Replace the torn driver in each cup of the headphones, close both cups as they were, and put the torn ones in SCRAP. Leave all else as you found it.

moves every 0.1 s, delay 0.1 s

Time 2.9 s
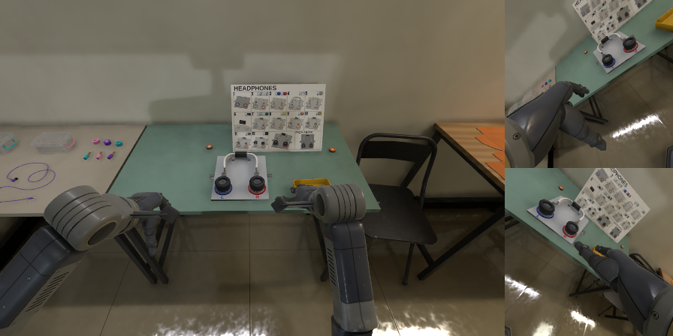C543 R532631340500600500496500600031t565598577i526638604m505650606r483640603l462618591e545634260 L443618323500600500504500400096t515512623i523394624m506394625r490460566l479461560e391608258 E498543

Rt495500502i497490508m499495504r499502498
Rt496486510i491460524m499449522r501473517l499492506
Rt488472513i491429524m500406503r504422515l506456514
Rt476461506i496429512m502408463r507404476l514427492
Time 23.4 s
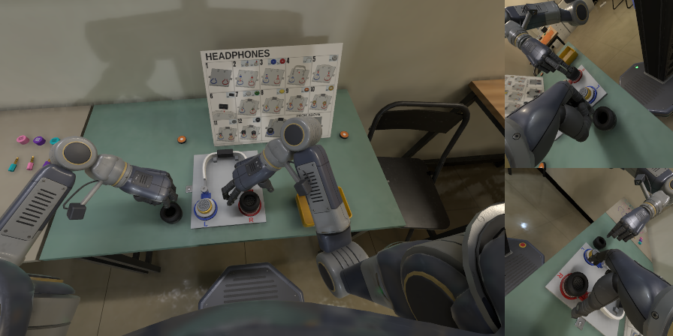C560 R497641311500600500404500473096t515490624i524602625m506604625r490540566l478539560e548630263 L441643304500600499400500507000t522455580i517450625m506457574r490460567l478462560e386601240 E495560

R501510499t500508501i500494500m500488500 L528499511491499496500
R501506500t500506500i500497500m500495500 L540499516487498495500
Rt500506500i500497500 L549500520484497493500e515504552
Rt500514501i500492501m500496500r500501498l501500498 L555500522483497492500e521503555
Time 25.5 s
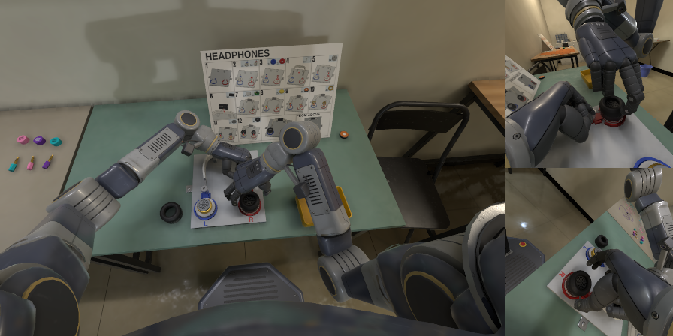C560 R497644311500600500404500473076t515501624i524592626m506592625r490540566l479539560e548630261 L493652324528579445404527490000t521456580i517453624m506457574r490459566l478461559e416606288 E495560

hold
hold
R499499500
hold
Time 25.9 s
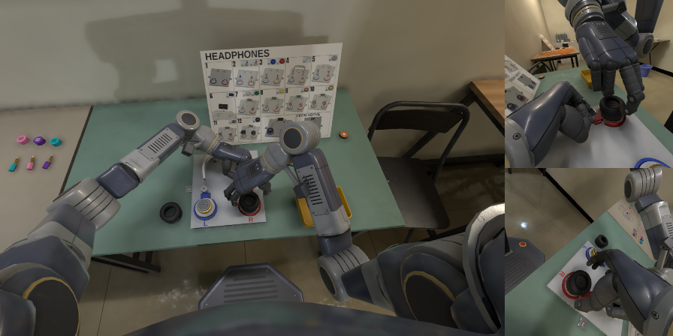C560 R497644311500600500404500473076t515501624i524592626m506592625r490540566l479539560e548630262 L493652324528579445404527490000t521456580i517453624m506457574r490459566l478461559e416606288 E495560

hold
hold
hold
hold
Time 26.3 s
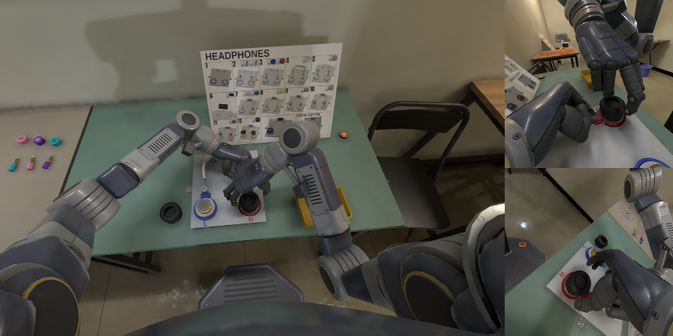C560 R497644311500600500404500473076t515501624i524592626m506592625r490540566l479539560e548630262 L493652324528579445404527490000t521456580i517453624m506457574r490459566l478461559e416606288 E495560

R500508499 L499511498
R500516499 L499513498
R500518499 L498514497
R500516500
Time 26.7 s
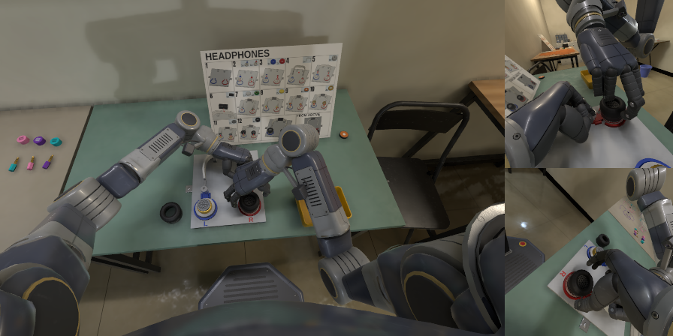C560 R497649311500600500404500473076t515501624i524592626m506592625r490540566l479539560e549631259 L494652325529578445404528490000t521456580i517454624m506457574r490459566l478461559e417606289 E495560

R501510500
Li499497501
R500500500
Rt500504500i500497500m500496500
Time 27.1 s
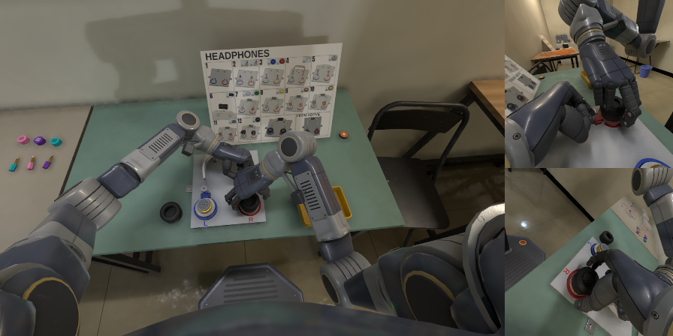C560 R497652311500600500404500473076t515501624i524592626m506592625r490540566l479539560e549631258 L493652325529578445405528490000t521456580i517453624m506457574r490459566l478461559e417606289 E495560

Ri500496500m500495500 Li498495501
Rt500504500i500496500m500495500 Li498495501
Rt500504500i500496500m500495500
Rt500504500i500496500m500495500 Li498494501
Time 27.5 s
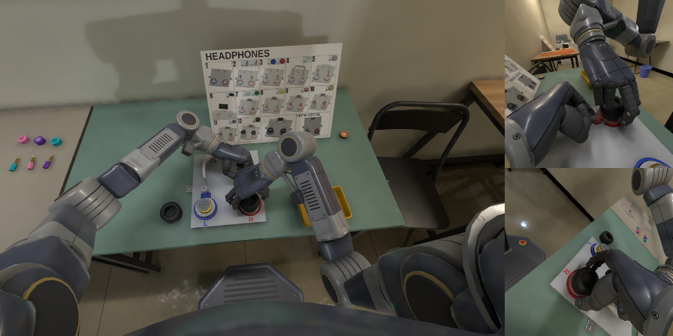C560 R497652311500600500404500473066t515506624i524587626m506586625r490540566l479539560e549631258 L493652325529578445405528490000t521456580i517453624m506457574r490459566l478461559e417606289 E495560

Rt500504500i500496500m500495500 Li498493501
Rt500504500i500496500m500495500
Rt500504500i500495500m500495500 Li498492502
Rt500504500i500495500m500501500 Li498492502
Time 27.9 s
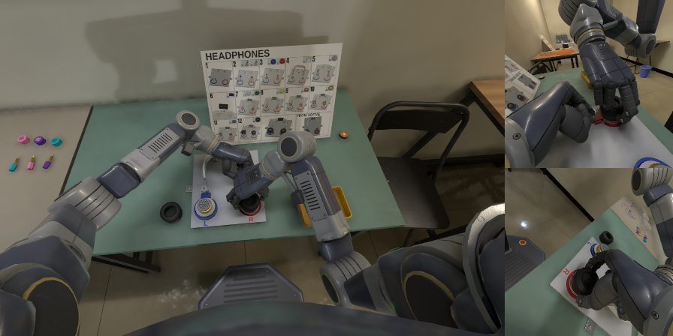C560 R497652311500600500404500473056t515511624i524582626m506582625r490540566l479539560e549631258 L493652325529578445405528490000t521456580i517452624m506457574r490459566l478461559e417606289 E495560

Rt500504500i500495500 Li498491502
Rt500499500i500500499m500499500
Rt500511499i500494499m500493499r500500499l500500499 Li497490502
Rt501523496i499488498m500487497r500500497l501500497
Rt502532493i499484498m500484496 Li497490502
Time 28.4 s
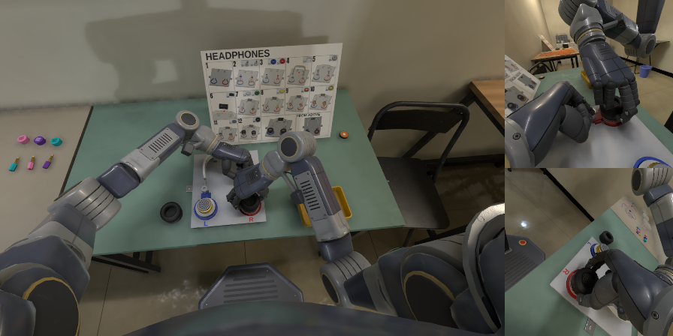C560 R497652311500600500404500473051t515514624i524580625m506580625r490540565l479539559e549631258 L493652325529578445405528490000t521456580i517452625m506457574r490459566l478461559e417606289 E495560

R501499500t502530493r500500497l501501497 Li497489502
R501496500t502532492i498482497m500483496r500500497
R501493500r500500497l500500498 Li497489502
R500491500t503532492r500500497l500500498 Li497489502
